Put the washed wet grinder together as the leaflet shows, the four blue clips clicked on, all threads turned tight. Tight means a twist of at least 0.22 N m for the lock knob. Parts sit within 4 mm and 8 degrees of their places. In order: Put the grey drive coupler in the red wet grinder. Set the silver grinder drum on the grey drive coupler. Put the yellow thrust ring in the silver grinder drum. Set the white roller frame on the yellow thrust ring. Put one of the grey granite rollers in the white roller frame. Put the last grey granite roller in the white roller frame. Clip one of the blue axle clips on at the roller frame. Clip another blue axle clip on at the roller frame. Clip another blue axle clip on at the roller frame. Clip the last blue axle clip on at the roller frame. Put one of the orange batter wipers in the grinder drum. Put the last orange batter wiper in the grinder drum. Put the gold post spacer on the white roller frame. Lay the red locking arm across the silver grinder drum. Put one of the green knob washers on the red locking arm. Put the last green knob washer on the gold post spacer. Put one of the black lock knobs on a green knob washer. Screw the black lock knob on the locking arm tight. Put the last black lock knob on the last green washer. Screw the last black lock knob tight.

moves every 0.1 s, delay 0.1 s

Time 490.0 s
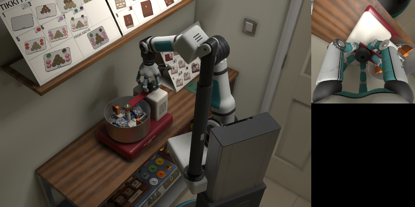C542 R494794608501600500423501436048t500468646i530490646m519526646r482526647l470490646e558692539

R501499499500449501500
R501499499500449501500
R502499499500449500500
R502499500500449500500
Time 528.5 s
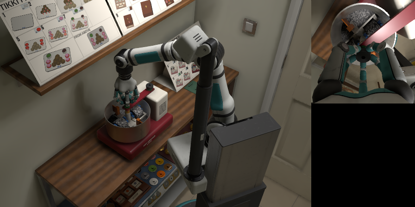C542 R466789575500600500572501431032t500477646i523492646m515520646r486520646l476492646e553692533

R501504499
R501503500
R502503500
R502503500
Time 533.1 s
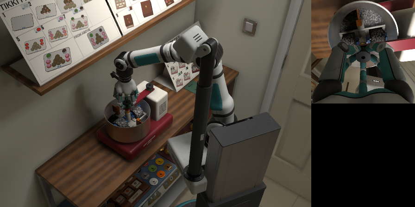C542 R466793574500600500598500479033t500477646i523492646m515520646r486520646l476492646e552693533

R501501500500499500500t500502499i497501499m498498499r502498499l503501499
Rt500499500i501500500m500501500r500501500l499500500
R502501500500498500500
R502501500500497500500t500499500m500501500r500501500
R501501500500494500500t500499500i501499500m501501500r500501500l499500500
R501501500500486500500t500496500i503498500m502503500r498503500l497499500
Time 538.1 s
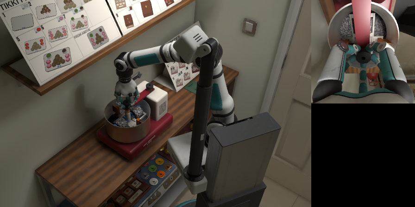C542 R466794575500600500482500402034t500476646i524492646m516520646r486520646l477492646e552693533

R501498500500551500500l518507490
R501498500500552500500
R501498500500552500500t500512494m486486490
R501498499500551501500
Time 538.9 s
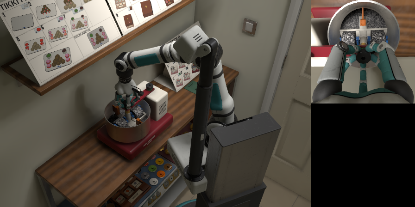C542 R467794575501600500401500517033t500476645i523492645m516520646r486519646l478492645e552693533

R501498500500552501500
R500498500500552500500
R500498500500551500500
R501498500500551501500
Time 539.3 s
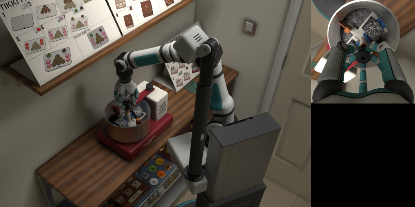C542 R467794574501600500442500582032t500476645i523492645m516520645r486519646l478492645e552693533

R501498500500551501500
R501498500500551500500
R501497501500551500500m486487490l517508491
R501497501501551501500
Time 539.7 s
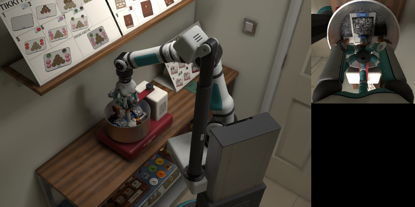C542 R466794574501600500516500599032t500476645i523492645m516520646r486519646l478492645e552693533

R501498500501552501500
R501497500500552501500
R501497501500551500500
R501497501500551500500
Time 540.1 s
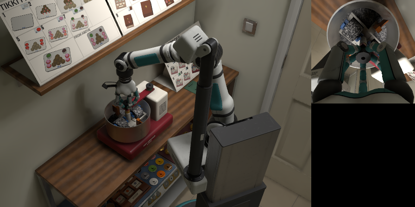C542 R466794574500600500581500558033t500476645i523493645m515520645r486519646l477492646e552693533

R501497500501551501500
R501497500501551501500m486486490l517509490
R501497500500538500500
R501497500500517500500
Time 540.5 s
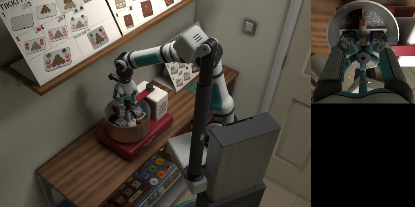C542 R466794574500600500599500487033t500476645i523493645m515520646r486519646l477492646e552693533

Rt500510495i486504493m488489492r510486491l514508492
R502497500t500511495i484505492m486487491r512484490l516509491
Rt500511494i484505491
Rt500506497i492502496m493493496r506492495l508504496
Rt500499500i500499500m500499500r500499500l501500500
R502498500500499500500i501500500m501500500r500501500l499500500
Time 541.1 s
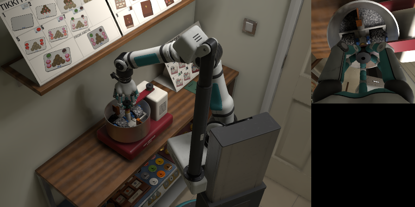C542 R466794574500600500598500479033t500476645i523493645m515521646r486520646l477492646e552693533

R501499500500498500500m500501500
R501499500500496500500t500500499i501500499m500501499r500501499l500500499
R502499500500493500500t500499499m501501499r500501499l499500499
R502500499501481500500t500496500i504498500m503503499r498503499l496499499
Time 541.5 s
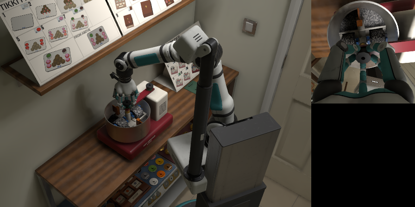C542 R466794575500600500598500483037t500475645i525493646m516522646r484522647l475491646e552693533

R502500499501463500500m502503500
R501499499500452500500i502499500m501501500l497500500
R501499500500450500500t500498501i502499501m500501501r499502501l498500501
R501499500500449500500t500498501
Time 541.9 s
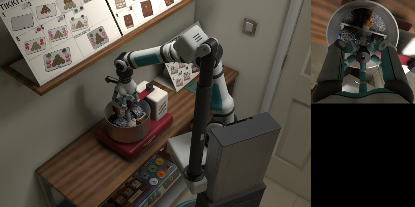C542 R466794575500600501598500522043t500471645i528491645m518524645r482524646l472490645e552693533

R502499500500449500500t500498501i502499501m500501501l499500501
R502499500500449500500
R501499500500449500500t500499500
R501499499500450500500t500499500
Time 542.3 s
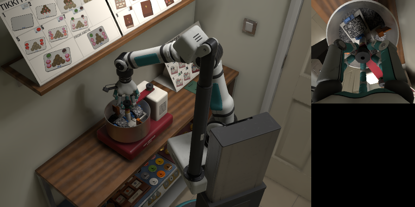C542 R466794575500600500546500589046t500469647i529490646m518525647r482525647l470490647e552693533

R501499499500450500500i501500500
R501499500500449500500
R502499500500449499500
R502499500500449499500
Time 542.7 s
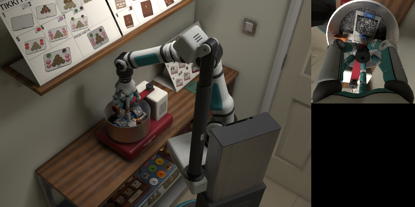C542 R466794575500600500471500596047t500468647i530490646m518525647r482525647l470490647e552693533

R501499499500449500500
R501499499500449500500
R502499499500449500500
R502499500500449500500
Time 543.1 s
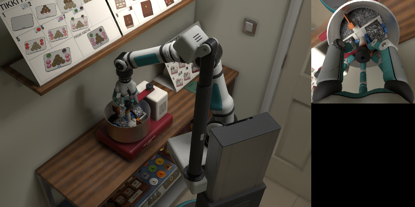C542 R466794575500600500412500547047t500468647i530490646m518525647r482526647l470490647e552693533

R501499500500450500500
R501499500500450500500
R501499499500449500500
R502499499500449500500
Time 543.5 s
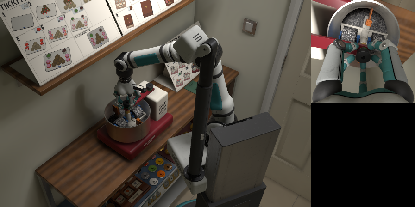C542 R466794575500600500404500473047t500468647i530490646m518525647r482526647l470490647e552693533

R502499500500449500500
R501499500500449500500
R501499500500449500500
R501499499501449500500
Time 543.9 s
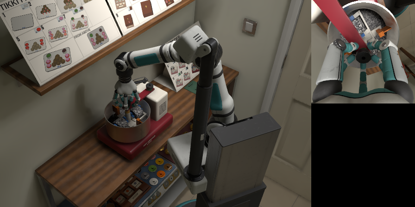C542 R466794575500600500451500413047t500468647i530490646m518525647r482526647l470490647e551693533

R502499499501450500500
R502499499500450500500
R501499500500449500500
R501499500500449500500
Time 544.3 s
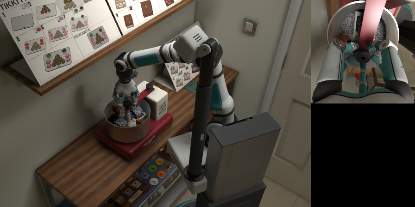C542 R466794574500600501526500403047t500468647i530490646m518525647r482526647l470490647e552693533

R501499500500456500500
R502499500500475500500
hold
hold
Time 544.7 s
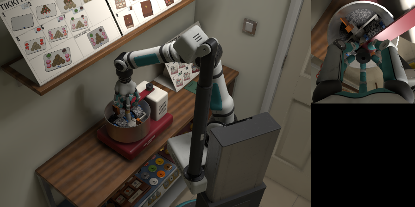C542 R466794575500600501576500435047t500468647i530490646m518525647r482525647l470490647e552693533

Rt500501500r501499500l501500500
R501499499500502500500t500504500i497501500m498497500r503496500l504501500
R501499499500504500500t500505500i496501500m497496500r503495500l505502500
R501499500500508501500t500505500i496501500m497496500r503495500l505502500
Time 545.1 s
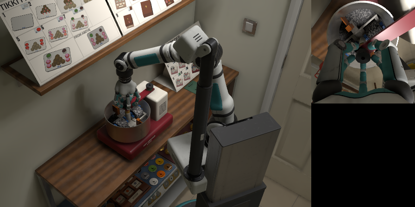C542 R466794575500600501576500435045t500470647i530490646m518525647r483524647l471490647e552693533

R501499500500524501500t500505500i496501500m497496500r502496500l505502500
R502499500500541500500i496501500m498497500r501499499
R501499500500549500500t500501499i498501499m498497498r503496498l504501498
R501499500500551500500t500506496i491503495m493491494r507490494l512503494
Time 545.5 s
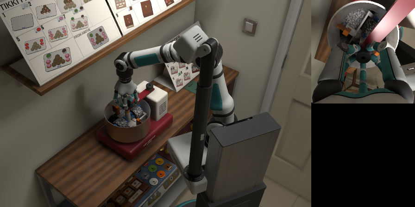C542 R466794575500600501548500412035t500475647i525492647m516521647r485521647l475493647e552693533

R501499500500552500500t500511494i485505492m489486491r511484491l518504491
R501499500500552501500t500513494i483506491m487485490r511483490l520505490
R502498500500551501500t500513494i482506491m486485489r512483489l520506489
R502498500500551500500r511483490
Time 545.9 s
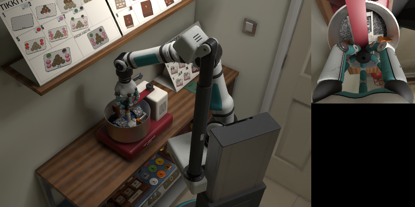C542 R466794575500600500482500402032t500476645i524492645m516519646r487519646l477493646e552693533

R501498500500551500500m485485490
R501498500500551500500
R501498500500551500500
R501498500500551500500
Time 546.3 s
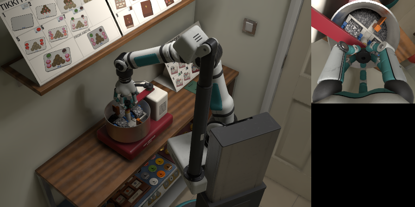C542 R466794575500600500418500443032t500476645i524492645m516519646r486519646l477493646e551693533

R501498500500551501500
R501498500500552501500
R501498500500552500500
R501498500500551500500
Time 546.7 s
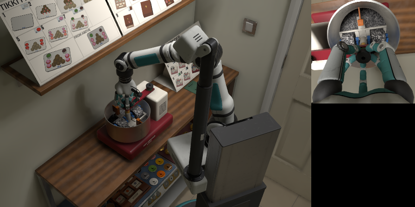C542 R466794575500600500404500527032t500476646i524492645m516519646r486519646l477493646e552693533

R501498500500551500500
R501498500500551501500
R501498500501551501500i482505491m485486490l520506489
R501498500500551500500
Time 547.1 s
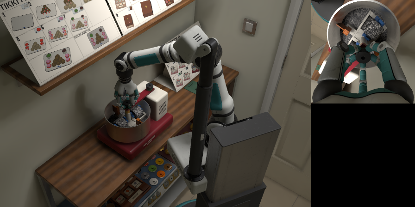C542 R466794575501600500442501582032t500476646i524492645m515519646r486519646l477493646e551693533

R501498500500551500500
R501497500500551500500
R501497500500551501500
R501498500501552501500
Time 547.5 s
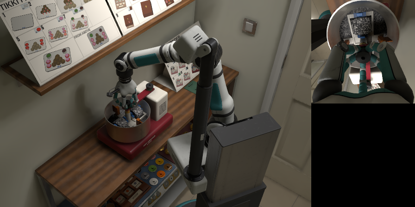C542 R466794574501600500525500597032t500476646i523492645m515519646r486519646l476492646e551693533

R501497500501552500500
R501497500500551500500
R501497500500551501500
R501497500500551501500
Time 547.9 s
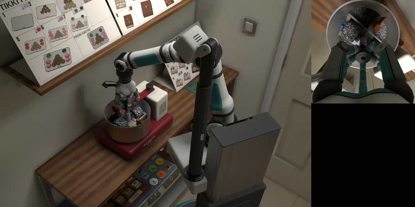C542 R466794574500600500586500550032t500476646i523492645m515519646r486519646l476492646e552693533

R501497500500551500500i483504492m485487490r513485490
R501497500500538500500
R501497500501517500500
hold
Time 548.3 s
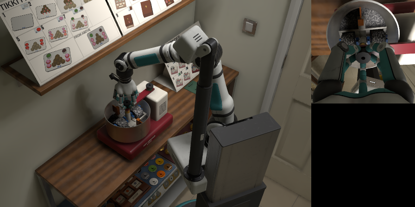C542 R466794574500600500599500483032t500476646i523492646m515519646r486519646l476493646e552693533

hold
Rt500509496i488502494m489490493r509489493l514504493
R501498500500498500500t500503499i496501498m497497498r503497498l504501498
Rt500499500i501500500m500501500r500501500l499500500
R501498500500498500500
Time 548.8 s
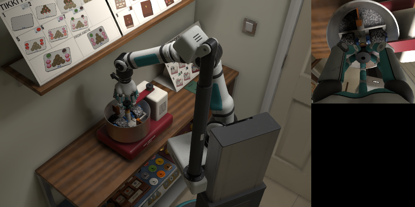C542 R466794574500600500598500480033t500476646i524492646m515520646r485519647l476492646e552693533

R502499500500495500500t500499500m501500500r500500499
R502499500500489500500t500499500i501499500m501500500l500500499
R502499500500473500500t500497500i503498500m502502500r499502500l498499500
R501499500500458500500t500495500i506497500m503504500r497506500l495498500
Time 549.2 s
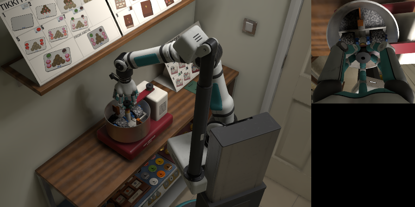C542 R466794575500600500599500486036t500474646i525493646m516521647r484521647l474492647e552693533

R501500500500451500500t500495500i505498500m502504500r497506500
R501500499500449500500i502499501l497499500
R502499499500449500500r499501500
R502499500500449500500
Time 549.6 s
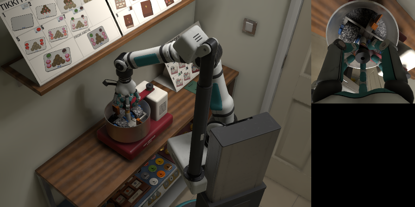C542 R466794575500600501583500556047t500469646i530490646m519525647r481526647l470490647e551693533

R502499500499449500500r501499500
R501499500499449500500
R501499500500449500500
R501499499500449500500i501500500
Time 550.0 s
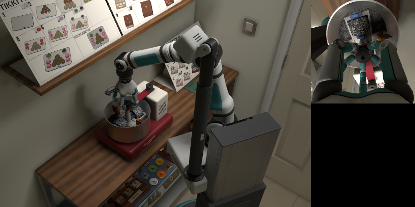C542 R466794575500600500520500598047t500469646i530490647m519525647r481526647l469490647e551693533

R501499499500449500500
R502499500500450500500
R502499500500450500500
R501499499500449500500
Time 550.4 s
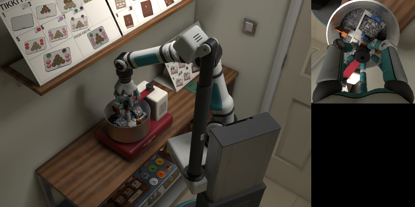C542 R466794575500600500454500589047t500469646i531490647m519525647r481526647l469490647e551693533

R501499499500449500500
R501499500500449500500
R502499500500449500500
R502499500501449500500
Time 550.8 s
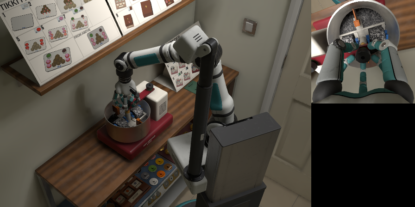C542 R466794575500600500402500521047t500469646i531490647m519525647r481526647l469490647e551693534

R501499499501449500500
R501499499500449500500
R501499500500450500500
R502499500500450500500
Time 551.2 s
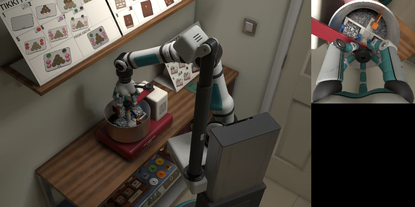C542 R466794574500600501411500455047t500469646i531490647m519525647r481526647l469490647e551693533

R502499500500449500500
R501499499500449500500
R501499499500449500500
R501499500500449500500
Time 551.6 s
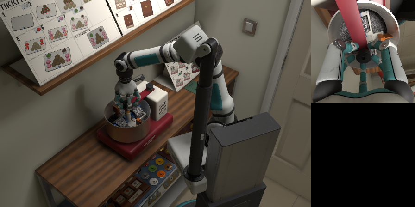C542 R466794575500600500477500403047t500469646i531490647m519525647r481526647l469490647e552693533

R502499500500449500500
R502499500500449500500
R501499499500450500500
R501499499500463500500
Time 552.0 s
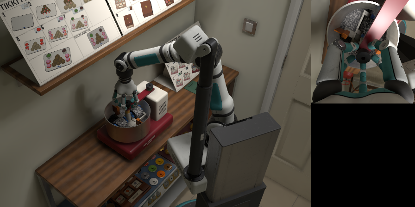C542 R466794575500600500552500415047t500469646i531490647m519525647r481526647l469490647e551693533

R502499500500483500500
R502499500
hold
Rt500499501i499501500m499499500l501500500
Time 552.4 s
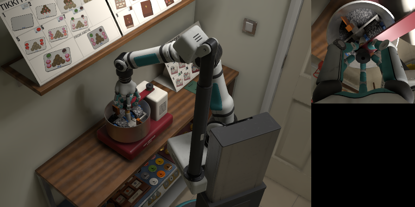C542 R466794575500600500578500437047t500469646i531490647m519525647r481526647l469490647e551693533

Rt500503501i495502500m497497500r502497500l504501500
R501499500500502501500t500504500i494502500m497496500r503496500l505502500
R501499500500503501500t500506500i494502500m497495500r503496500l505502500
R502499499500504500500t500506500i495501500m497496500r503496500l505502500
R501499499501517500500t500502499i496501498m498497498r502497498l503501498
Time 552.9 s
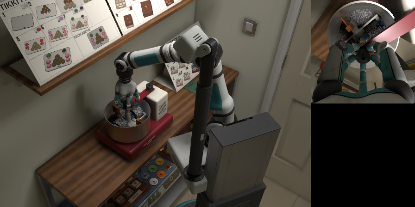C542 R466794575500600500576500435041t500471647i526492647m516522647r483523647l473491647e552693533

R501499500501536500500t500505497i490503495m494492495r506492495l509503495
R501499500500548500500t500508495i486506492m491489493r508488493l513503493
R501498500500551500500t500511494i483507490m489487491r510486491l516504492
R501498500500551501500t500511494i481508489m488485490r511484490l518505491
